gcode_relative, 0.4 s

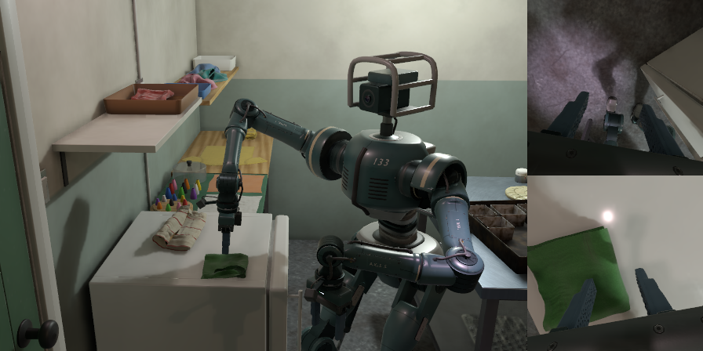R 457 -257 44, 6 -2 -100, -62 -78 -2, 52. L 483 215 13, 0 0 -100, 3 -100 0, 67. Base. Camera 1286 964 773, -59 -74 -32, -78 63 0

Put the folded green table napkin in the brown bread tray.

T1 G91 G1 X6.9 Y5.2 Z-8.9 A1.0 B0.4 C2.1 S51.9
